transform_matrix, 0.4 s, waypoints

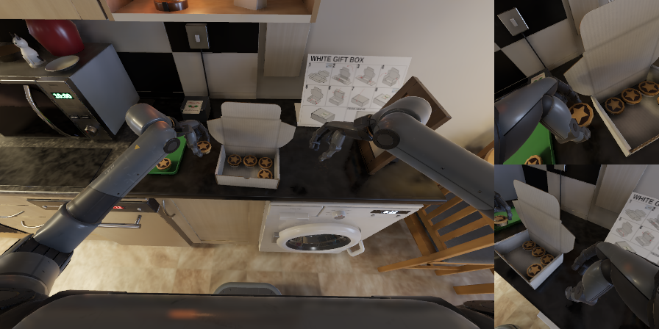R 509 -217 164, -18 39 -90, 98 19 -11, 36, tips 17 21 124, 26 73 124, 6 73 125, -13 41 66. L 568 165 121, -3 -29 -96, -99 12 0, 32, tips 17 -10 124, 26 -74 125, 6 -44 69, -13 -41 61. Base. Head 1 52. Camera 125 1 589, 61 1 -79, 1 -100 0
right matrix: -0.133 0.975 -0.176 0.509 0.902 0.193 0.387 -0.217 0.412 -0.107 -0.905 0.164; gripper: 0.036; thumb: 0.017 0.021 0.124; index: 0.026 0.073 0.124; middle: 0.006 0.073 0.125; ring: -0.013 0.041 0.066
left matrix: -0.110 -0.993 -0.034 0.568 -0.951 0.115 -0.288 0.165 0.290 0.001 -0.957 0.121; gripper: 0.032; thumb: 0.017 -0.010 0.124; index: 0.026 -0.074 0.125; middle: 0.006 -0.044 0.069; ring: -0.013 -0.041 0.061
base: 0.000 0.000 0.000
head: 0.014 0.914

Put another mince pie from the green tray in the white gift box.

right matrix: -0.133 0.975 -0.176 0.510 0.902 0.193 0.387 -0.218 0.411 -0.107 -0.905 0.164; thumb: 0.016 0.021 0.123
left matrix: -0.518 -0.840 -0.164 0.531 -0.804 0.543 -0.242 0.053 0.293 0.007 -0.956 0.118; gripper: 0.017; thumb: 0.017 -0.014 0.124; index: 0.026 -0.070 0.125; middle: 0.006 -0.044 0.070
